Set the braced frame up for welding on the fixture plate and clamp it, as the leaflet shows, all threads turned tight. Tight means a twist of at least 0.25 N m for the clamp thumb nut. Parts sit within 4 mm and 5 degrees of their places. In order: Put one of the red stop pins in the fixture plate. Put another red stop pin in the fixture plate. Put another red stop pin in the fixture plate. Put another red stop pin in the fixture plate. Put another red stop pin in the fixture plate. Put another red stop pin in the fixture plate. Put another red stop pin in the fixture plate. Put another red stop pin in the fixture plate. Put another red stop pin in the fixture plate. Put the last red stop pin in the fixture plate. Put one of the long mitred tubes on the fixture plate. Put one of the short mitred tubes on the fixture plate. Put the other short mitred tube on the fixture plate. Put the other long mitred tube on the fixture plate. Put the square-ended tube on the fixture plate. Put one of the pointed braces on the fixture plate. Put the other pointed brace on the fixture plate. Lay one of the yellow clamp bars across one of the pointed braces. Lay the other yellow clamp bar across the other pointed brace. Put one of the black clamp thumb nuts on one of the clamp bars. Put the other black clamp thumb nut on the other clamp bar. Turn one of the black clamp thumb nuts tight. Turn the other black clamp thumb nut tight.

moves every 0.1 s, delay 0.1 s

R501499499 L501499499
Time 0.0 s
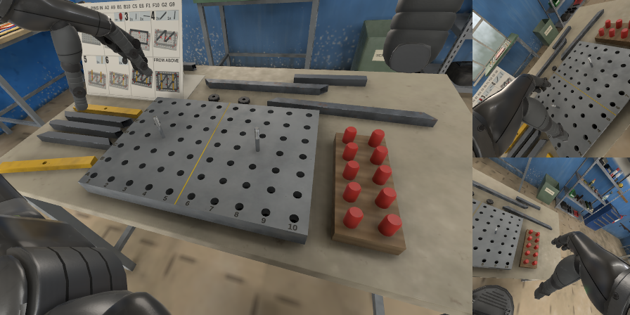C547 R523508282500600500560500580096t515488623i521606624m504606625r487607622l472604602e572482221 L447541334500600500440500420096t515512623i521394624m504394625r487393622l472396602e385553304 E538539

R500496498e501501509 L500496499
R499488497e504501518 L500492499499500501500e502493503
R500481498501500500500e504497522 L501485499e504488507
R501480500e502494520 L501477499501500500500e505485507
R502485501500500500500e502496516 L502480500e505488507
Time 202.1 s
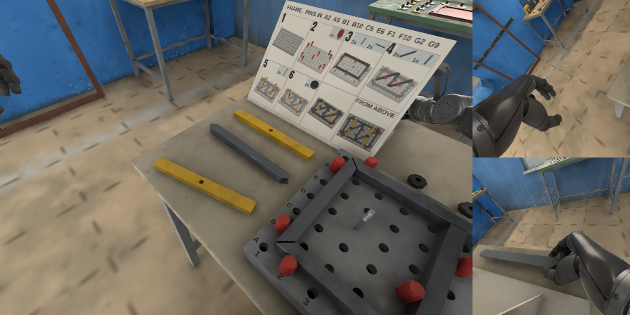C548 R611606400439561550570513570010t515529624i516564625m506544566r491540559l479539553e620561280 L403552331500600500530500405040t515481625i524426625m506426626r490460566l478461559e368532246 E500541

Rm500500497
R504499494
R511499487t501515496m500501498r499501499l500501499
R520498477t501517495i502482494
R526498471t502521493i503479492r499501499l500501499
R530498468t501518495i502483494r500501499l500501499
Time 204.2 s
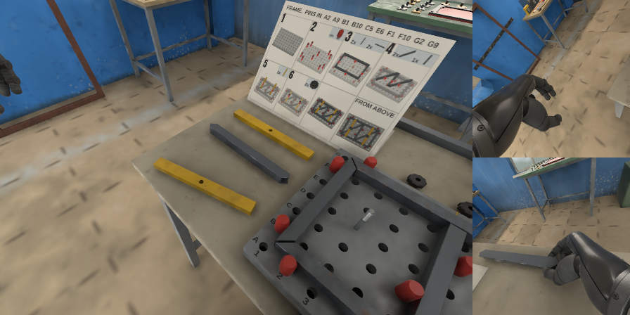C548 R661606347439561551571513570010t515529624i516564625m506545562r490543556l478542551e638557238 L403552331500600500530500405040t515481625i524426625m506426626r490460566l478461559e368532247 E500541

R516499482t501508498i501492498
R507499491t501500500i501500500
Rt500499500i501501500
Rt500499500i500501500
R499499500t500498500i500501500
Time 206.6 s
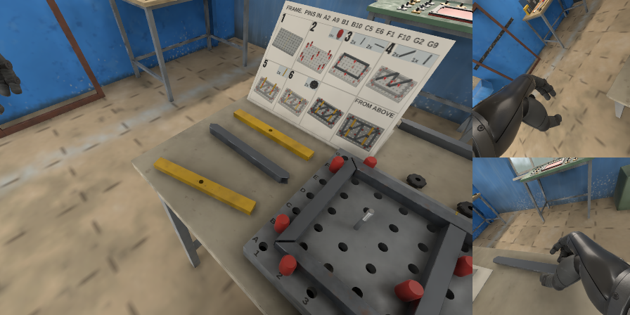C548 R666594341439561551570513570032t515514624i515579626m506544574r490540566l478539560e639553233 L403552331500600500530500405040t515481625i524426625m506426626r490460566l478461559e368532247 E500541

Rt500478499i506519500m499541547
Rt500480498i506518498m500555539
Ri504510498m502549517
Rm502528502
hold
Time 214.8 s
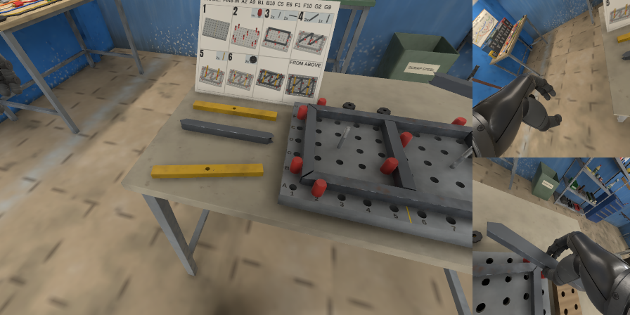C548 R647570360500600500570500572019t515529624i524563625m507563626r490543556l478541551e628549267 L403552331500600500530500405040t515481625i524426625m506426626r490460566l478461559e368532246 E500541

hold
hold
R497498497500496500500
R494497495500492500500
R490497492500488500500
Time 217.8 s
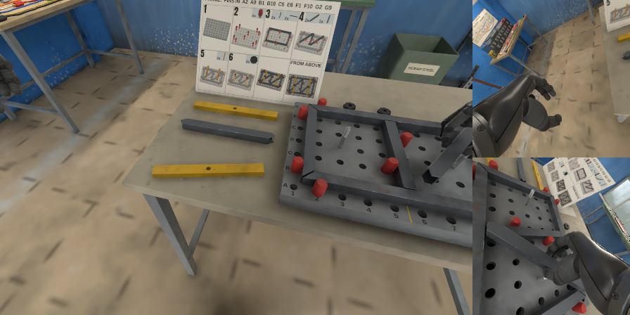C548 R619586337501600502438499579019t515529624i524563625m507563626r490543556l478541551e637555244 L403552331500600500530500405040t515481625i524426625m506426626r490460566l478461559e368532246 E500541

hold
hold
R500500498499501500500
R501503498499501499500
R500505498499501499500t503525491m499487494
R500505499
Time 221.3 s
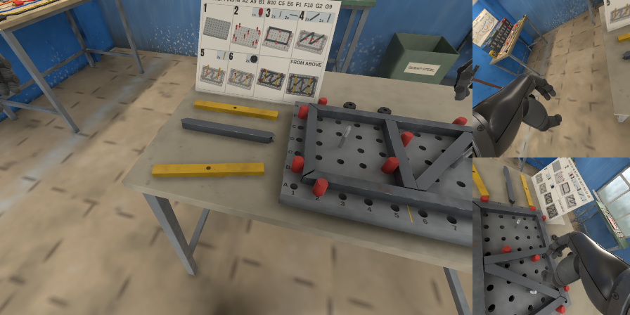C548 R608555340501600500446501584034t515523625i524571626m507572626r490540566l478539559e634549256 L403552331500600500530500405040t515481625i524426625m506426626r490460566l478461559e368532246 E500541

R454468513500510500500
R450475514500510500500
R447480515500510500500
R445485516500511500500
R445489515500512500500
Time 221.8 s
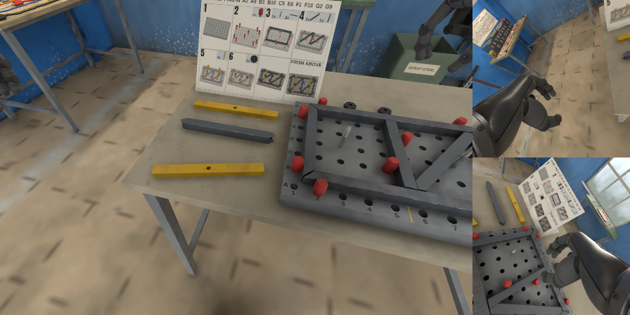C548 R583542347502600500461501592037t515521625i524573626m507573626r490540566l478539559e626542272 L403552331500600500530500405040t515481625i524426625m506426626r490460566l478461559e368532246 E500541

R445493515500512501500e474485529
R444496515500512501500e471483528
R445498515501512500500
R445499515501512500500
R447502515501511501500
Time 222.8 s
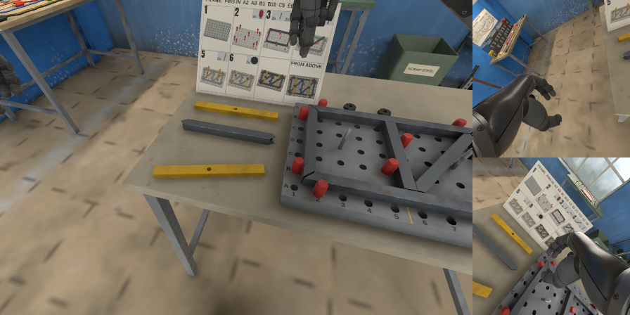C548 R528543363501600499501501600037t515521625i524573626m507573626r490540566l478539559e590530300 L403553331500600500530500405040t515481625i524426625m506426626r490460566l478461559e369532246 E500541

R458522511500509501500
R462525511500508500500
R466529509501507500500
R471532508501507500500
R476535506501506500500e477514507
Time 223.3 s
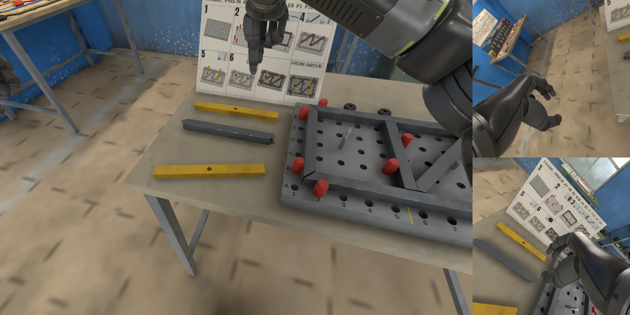C548 R508556369500600499515501599037t515521625i524573626m507573626r490540566l478539559e572532307 L403553331500600500530500405040t515481625i524426625m506426626r490460566l478461559e369532246 E500541

R479536505501505501500e482513505
R483537504501503501500
R487538503500503500500
R490539502
R493539502500502500500
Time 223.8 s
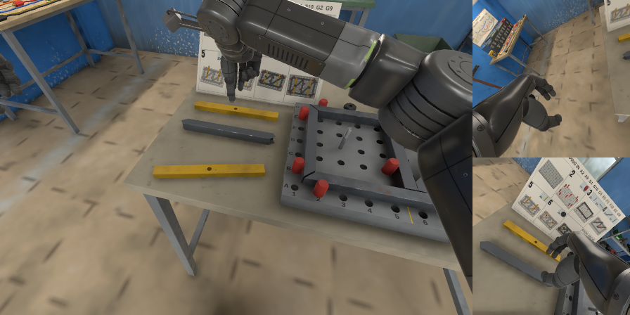C548 R498576372500600499523500597037t515521625i524573626m507573626r490540566l478539559e562540309 L403553331500600500530500405040t515481625i524426625m506426626r490460566l478461559e369532246 E500541

R495537501
R498533500
R499528499
R500523499e501510500
R501514499
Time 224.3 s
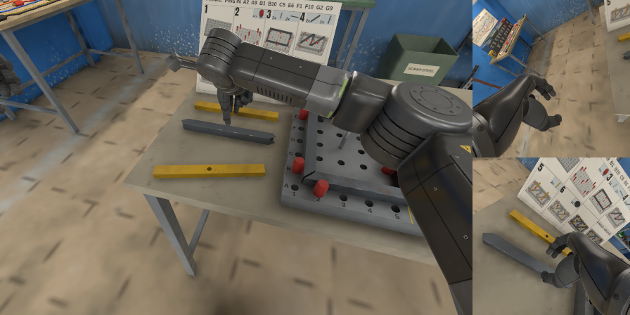C548 R496593372500600500524500597037t515521625i524573626m507573626r490540566l478539559e561550310 L403553331500600500530500405040t515481625i524426625m506426626r490460566l478461559e369532246 E500541

hold
R501499499
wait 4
R502498499
hold
hold
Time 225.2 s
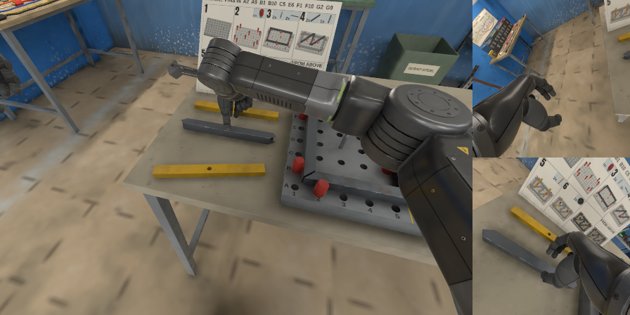C548 R496596372500600500524500597037t515521625i524573626m507573626r490540566l478539559e561551310 L403553331500600500530500405040t515481625i524426625m506426626r490460566l478461559e369532246 E500541

R501499499
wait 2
R501506499
R501513499
R501518500500501501500
R501518500t500504500i500496500m500496500
R501517499t500506500i500494500m500494500
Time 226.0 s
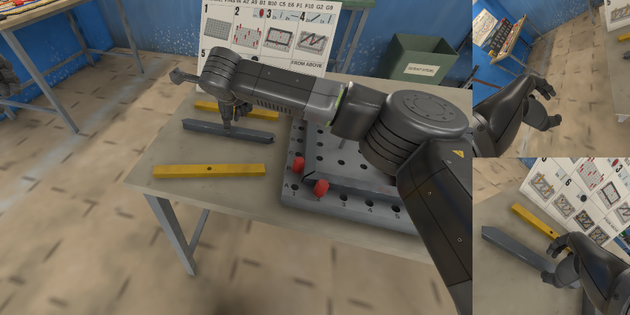C548 R496600372500600500524500597037t515521625i524573626m507573626r490540566l478539559e561554310 L403553331500600500530500405040t515481625i524426625m506426626r490460566l478461559e369532246 E500541

R501514499t500506500m500494500
R501508499t500505500i500494500m500494500
Rt500505500i500495500m500495500
Rt500503499i499498499m500498499
Rt501514496i499494498m499493497r500500498l501500499
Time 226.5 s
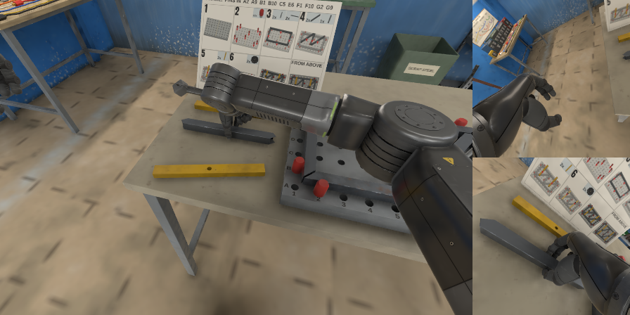C548 R496606372499600500525500597023t515527625i524565626m507565626r490540566l478539559e561558310 L403553331500600500530500405040t515481625i524426625m506426626r490460566l478461559e369532246 E500541

Rt503527490i498488496m499487494r500500497l501500497
Rt504534485i498483494m499483492
Rr500500497
Rt504534485i497482494m499482492r500500497l500500498
Rl500500498
Rr500500497l500501498
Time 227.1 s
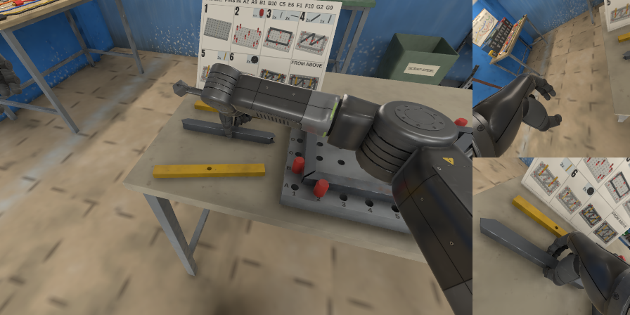C548 R496606372499600500525500597019t515530624i524564625m507564625r490540562l479540556e561558310 L403553331500600500530500405040t515481625i524426625m506426626r490460566l478461559e369532246 E500541

Rt504532486i498483494m499483492l501501498
R502494499t503530488i498485495m499484493r500501497l500501498
R502486499t503529488m499485493l500501498
R501477499t503528489i498486495r500501498l500501498
R500471499t503527490m499486494
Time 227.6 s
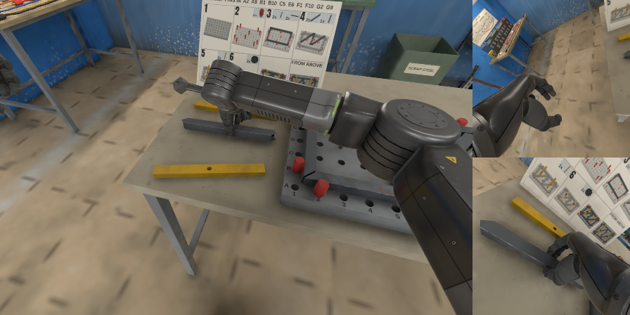C548 R497604372499600499525501597019t515530624i523564625m506564625r490541558l479541552e561557310 L403553331500600500530500405040t515481625i524426625m506426626r490460566l478461559e369532246 E500541

R504464497501498500500i498486495r499501499e503480500
R510456496501497500500t503526490e510476499
R520451494501494501500i498487495r499501499l500500499e522476497
R531455490500490502500t502526490r500501499e536481494
R541463487500487502500t502527489e549487489
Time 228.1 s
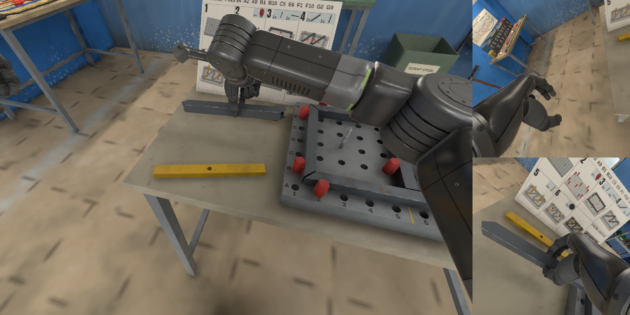C548 R502584371499600501519499598019t515530624i523564625m506564625r490542556l478542551e566547310 L403553331500600500530500405040t515481625i524426625m506426626r490460566l478461559e369532246 E500541

R548472485500485502500t502528489i498486495e555495485
R552480484500483502500t503529488i498485495m499485493r500501500e558501480
R555487483500482503500e559506475
R556492483499482503500e557509470
R555496483499482502500e552510467
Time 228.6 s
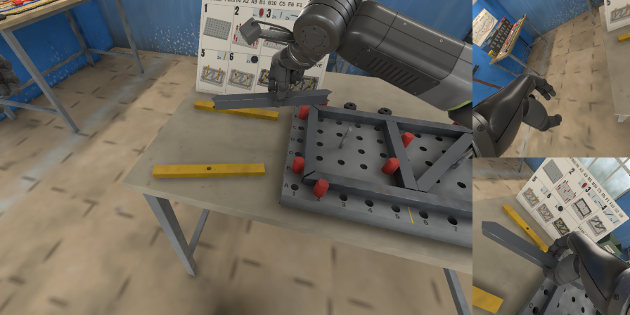C548 R526574363495600500490499600019t515530624i523564625m505564625r490543556l478542551e595545301 L403552331500600500530500405040t515481625i524426625m506426626r490460566l478461559e369532246 E500541

R555498483499482502500e547511465
R556499483499482503500e543511463
R555498484499482503500e537510463
R555497484499482502500e532508463
R554499484499482502500e525507468
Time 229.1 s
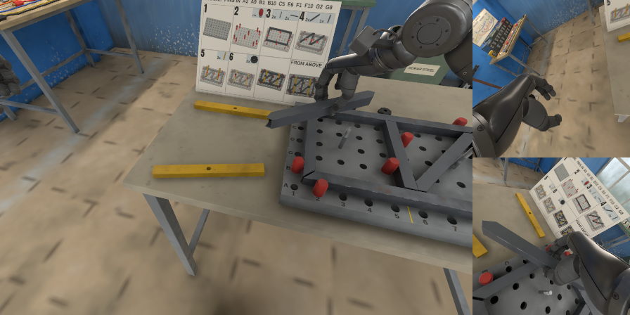C548 R554574356492600497460500591019t515530624i523564625m505564625r490543556l478542551e618551283 L403553331500600500530500405040t515481625i524426625m506426626r490460566l478461559e368533246 E500541

R551503484499483502500e521507470
R541511487499486502500
R527522491499491501500
R513529496499495500500t502529489
R504528498
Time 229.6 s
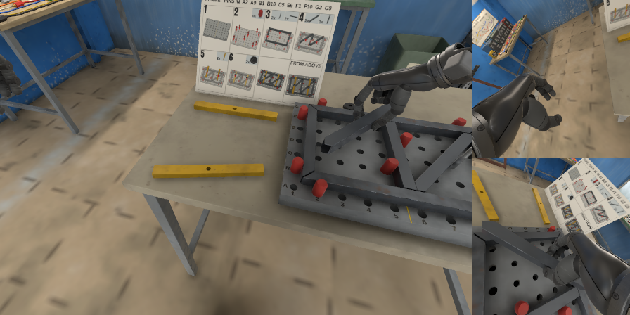C548 R574581350490599493440499580019t515530624i523564625m505564625r490543556l478542551e628555270 L403553331500600500530500405040t515481625i524426625m506426626r490460566l478461559e368533246 E500541

R500519499
R499508498
hold
Rt502528489i498486495m500486494
R500498499
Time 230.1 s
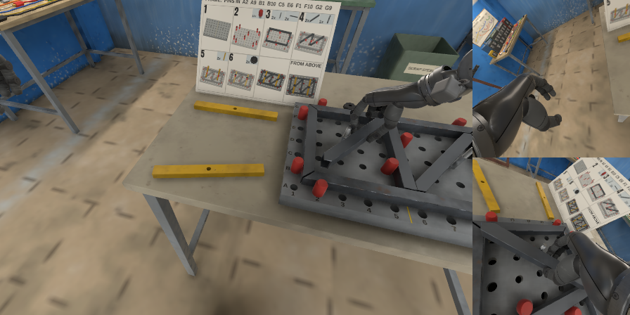C548 R574588350491599493439500579019t514530624i523564625m505564625r490543556l478542551e629558268 L403553331500600500530500405040t515481625i524426625m506426626r490460566l478461559e368532246 E500541

hold
hold
hold
R499498499
hold
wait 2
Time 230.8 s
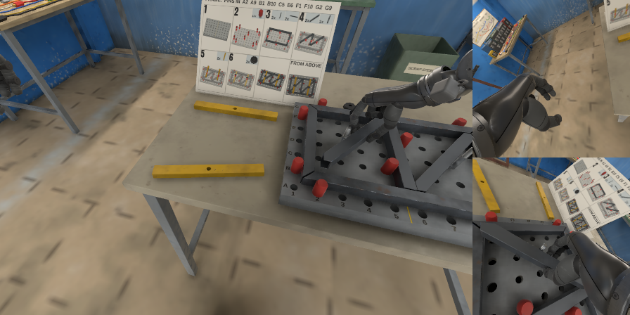C548 R574588350491599493439500579019t514530624i523564625m506564625r490543556l478542551e629558268 L403553331500600500530500405040t515481625i524426625m506426626r490460566l478461559e368532246 E500541

R499498500500501499500
R498499501500501498500
R497500501501500497500
R497501501501500497500
R498503500
R499504499
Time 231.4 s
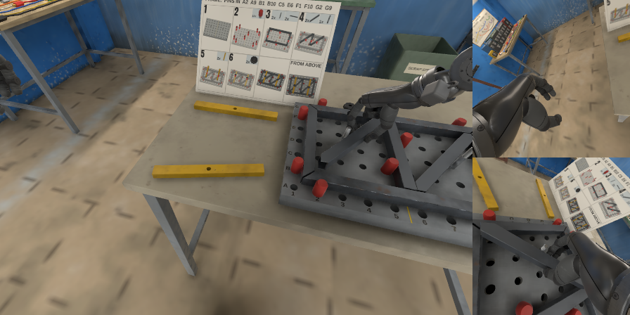C548 R574589351494600494440502580019t514530624i523564625m506564625r490543556l478542551e628558269 L403553331500600500530500405040t515481625i524426625m506426626r490460566l478461559e368532246 E500541

R500507499
R501508499
R500511499
R500511499
R500507499
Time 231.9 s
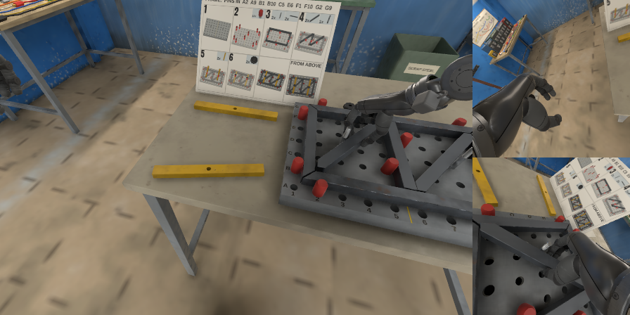C548 R573594351495600494440502580019t514530624i523564625m506564625r490543556l478542551e628559268 L403553331500600500530500405040t515481625i524426625m506426626r490460566l478461559e368532246 E500541

R500501499
hold
hold
hold
R500499499t502522493i499489497m500489496
Rt500508498i500496499m500496499
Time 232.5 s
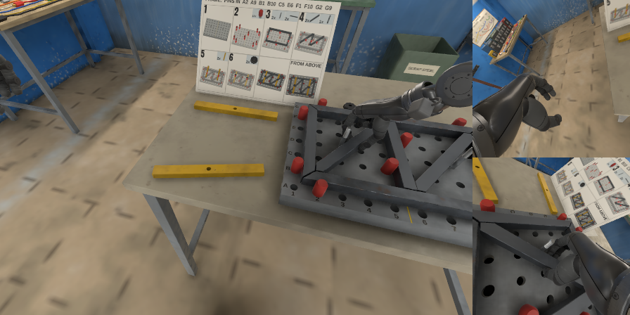C548 R573596351495600494440502580019t514530624i523564625m506564625r490543556l478542551e628560268 L403553331500600500530500405040t515481625i524426625m506426626r490460566l478461559e368532246 E500541

Rt500499500i500501500m500501500
Rt500499500
Rt500499500i500502500m500502500
Rt500498500i500502500m500502500
Rt500494500i500506500m500505500r500499501l500499501
Rt501494500i500505500r500500503l501497503
Rt501497500r500498506l500499504
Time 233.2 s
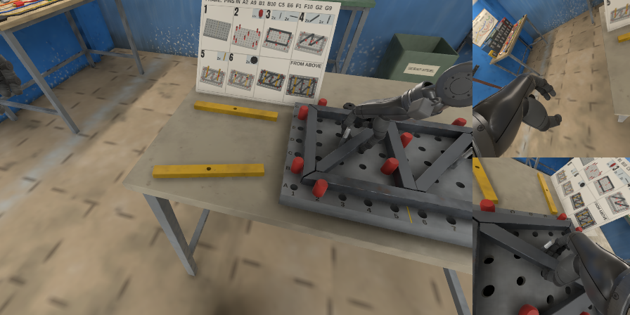C548 R573596351495600494440502580028t514525624i523568625m506568626r490543556l478541551e628560268 L403553331500600500530500405040t515481625i524426625m506426626r490460566l478461559e368532246 E500541

Rr500499503l500499503
R500497499r500497504l500500506
R500489499r500498504
R500479499
R500467499e499488504
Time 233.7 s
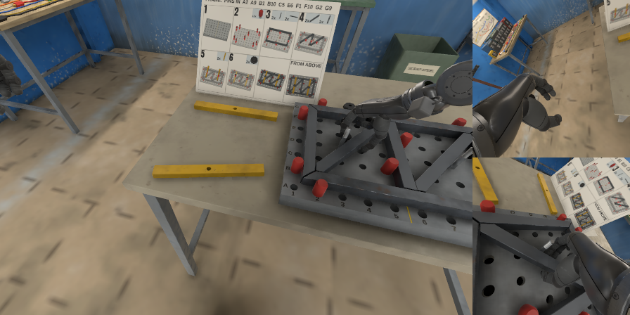C548 R573595351495600494440502580034t515522624i523571625m506571626r490540563l478539558e628560269 L403553331500600500530500405040t515481625i524426625m506426626r490460566l478461559e368532246 E500541

R499458499500501500500r500501501e497484507
R498449499r500501501e495482510
R495444500500502500500r500501501
R492442501500503500500
R488442502500505500500
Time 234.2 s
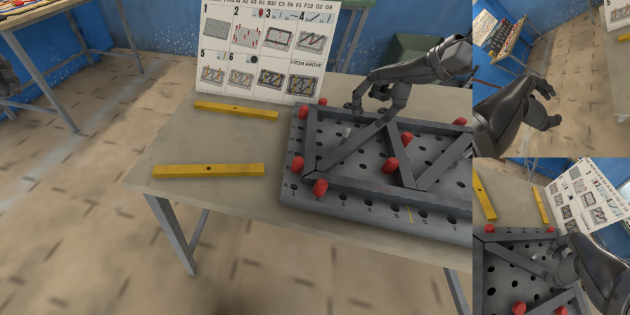C548 R572573351494600494441502581034t515522624i523571625m506571626r490540565l478539559e626552272 L403552331500600500530500405040t515481625i524426625m506426626r490460566l478461559e368532246 E500541

R482444503500507499500
R476446505501510499500t500498500i501503500m501503500
R467454508501514499500t500496500i501504500m501505500e476470522
R459463509501517499500
R453475510502519499500i500502500m500502500
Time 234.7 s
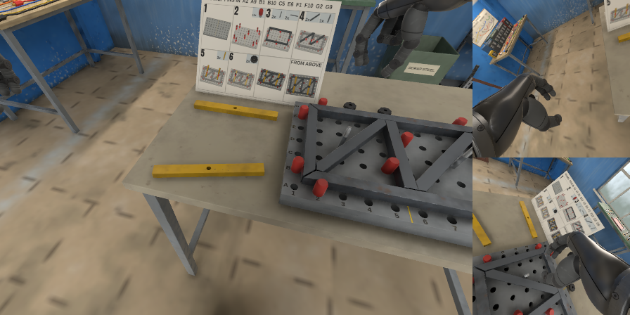C548 R562547354494600495454502589038t514520624i524574625m506573626r490540566l478539559e617540283 L403553331500600500530500405040t515481625i524426625m506426626r490460566l478461559e368532246 E500541

R450487510502519499500
R447495508502518499500
R444498503501517499500e461480521
R443498495502514499500
R443498488502510499500
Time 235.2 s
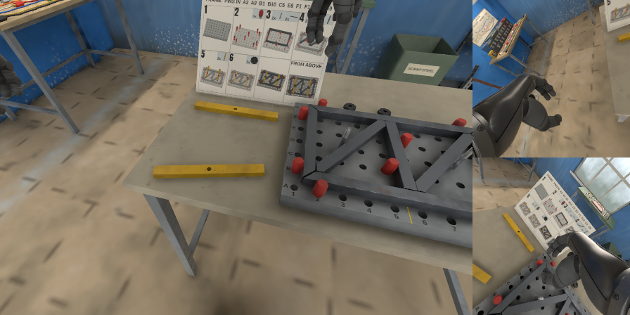C548 R536540358495600499484500599042t514518624i524575625m507575626r490540566l478539559e600529294 L403553331500600500530500405040t515481625i524426625m506426626r490460566l478461559e369532246 E500541

R445499481501506499500
R447501478501504499500
R451506477501502499500e467489508
R454512477501501499500
R458520478
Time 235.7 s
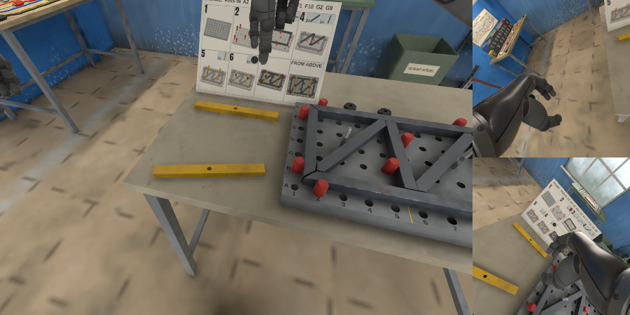C548 R508541350498600502496498600042t514518624i524575625m507575626r490540566l478539559e581522301 L403553331500600500530500405040t515481625i524426625m506426626r490460566l478461559e369532246 E500541

R464528481
R471535485500500500500
R477538488
R482540490501501499500
R486540491e488516507
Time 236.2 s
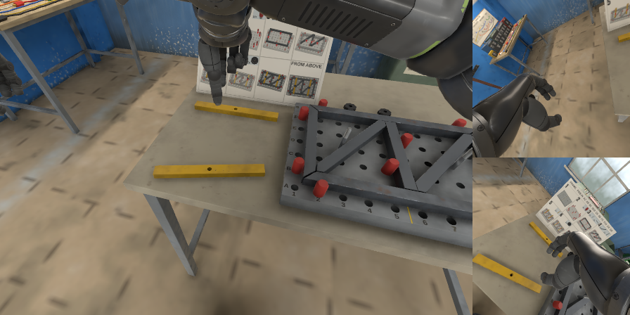C548 R491556341499600502496498600042t514518624i524575625m507575626r490540566l478539559e570526305 L403553331500600500530500405040t515481625i524426625m506426626r490460566l478461559e369532246 E500541

R489541493e491516506
R492541495e494519506
R495540496e496519505
R497539497
R498536498
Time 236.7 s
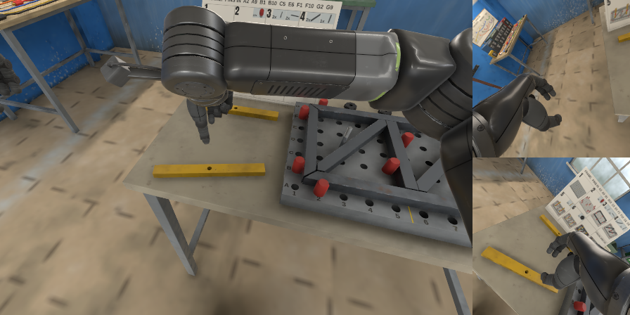C548 R485577338500600503497497600042t514518624i524575625m507575626r490540566l478539559e566535308 L403553331500600500530500405040t515481625i524426625m506426626r490460566l478461559e369532246 E500541

R498535498
R499529498
R500524498
R501514499
hold
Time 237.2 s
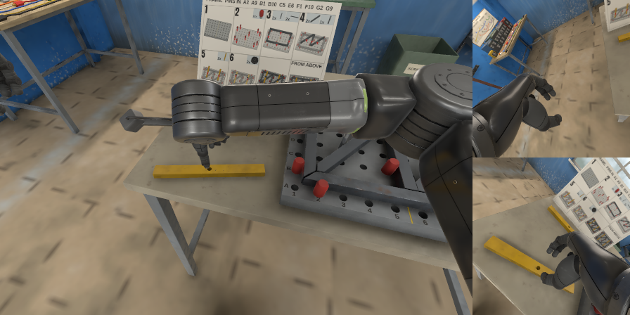C548 R484594338500600503497497600042t514518624i524575625m507575626r490540566l478539559e565545310 L403553331500600500530500405040t515481625i524426625m506426626r490460566l478461559e369532246 E500541

hold
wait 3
R502498499
hold
R502498499
hold
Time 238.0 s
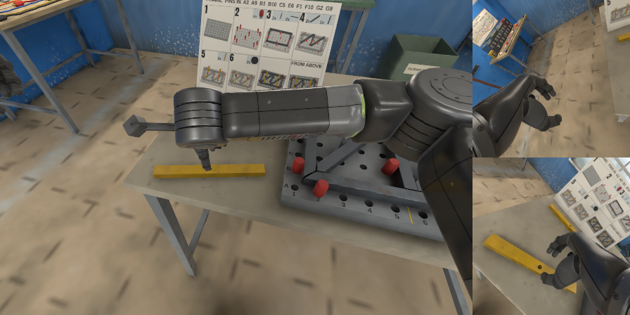C548 R484596338500600503497497600042t514518624i524575625m507575626r490540566l478539559e565545310 L403553331500600500530500405040t515481625i524426625m506426626r490460566l478461559e369532246 E500541

hold
hold
R501506499
R501513499e498505501
R501520498e498508501
R501521498t501504500i500497500m500497500
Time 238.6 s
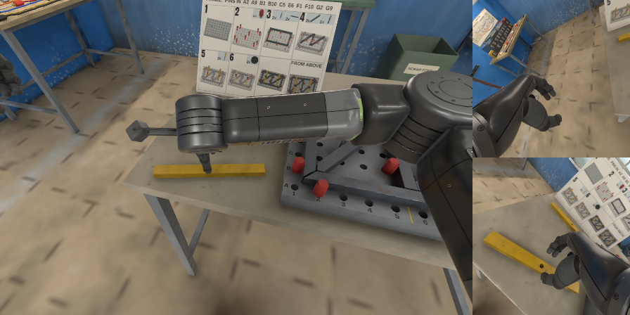C548 R484599338500600503497497600042t514518624i524575625m507575626r490540566l478539559e565546310 L403553331500600500530500405040t515481625i524426625m506426626r490460566l478461559e369532246 E500541

R500519498t501509500i500491500m500491500
R501516498t500512500i500488500m500488500
R501508499t500505499i500498499m500497499
Rt501516496i499493498m499493497r500500498l501500498
Rt503528490i498487496m499487494r500500497
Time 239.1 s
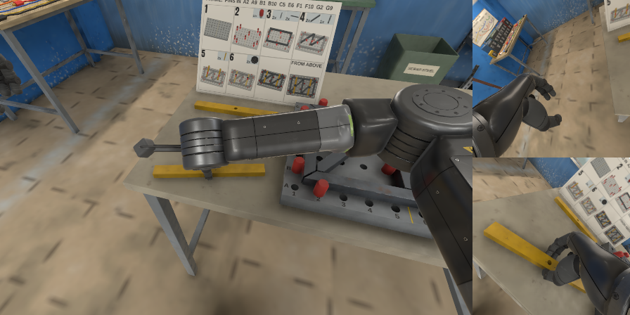C548 R484607337500600503497497600026t515526624i524568625m507567625r490540566l478539559e565551310 L403553331500600500530500405040t515481625i524426625m506426626r490460566l478461559e369532246 E500541

Rt504534486i498483495m499483493l501500497
R501499500r500500497
Rt504534485i498483494m499483493r500500497l501500498
Rl500500498
Rr500500497l500500498
Rl500500498
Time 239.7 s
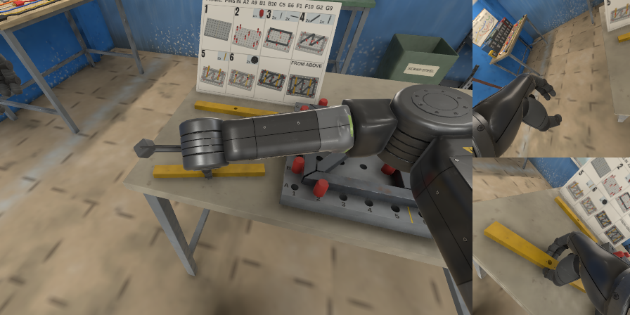C548 R484607337500600503497497600022t515529624i524566625m505566625r490540560l479539554e565551310 L403553331500600500530500405040t515481625i524426625m506426626r490460566l478461559e369532247 E500541

hold
R501497500r500501498l500501498
R501490500
R502479500
R504462500501498500500r499501499l500501499
R508448499500496500500e510473497
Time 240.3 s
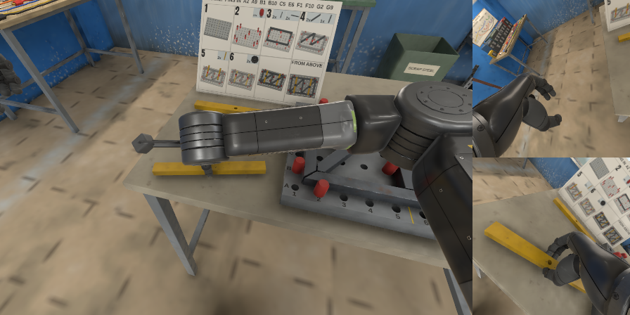C548 R484603337500600503497497600022t515529624i524566625m505566625r490541557l479540552e565550310 L403553331500600500530500405040t515481625i524426625m506426626r490460566l478461559e369532246 E500541

R516443501500493500500e521471494
R526446502500489500500i497482494r500501499l500501499e534473490
R535455504500485501500e546481486
R541464505500482501500e551491483
R545473506500481500500e552501481
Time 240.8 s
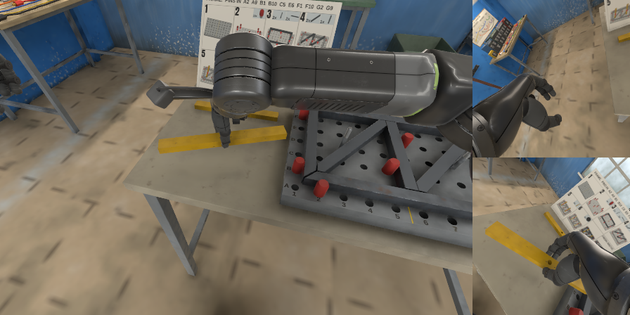C548 R496580339499600503478497598022t515529624i523566625m505566625r490542556l478542551e578538306 L403553331500600500530500405040t515481625i524426625m506426626r490460566l478461559e369532246 E500541

R545480506500480500500e549506479
R545487506500480500500e547510477
R544490506501480500500e543509475
R544493505501480500500e538511475
R544495505500480500500e534511475
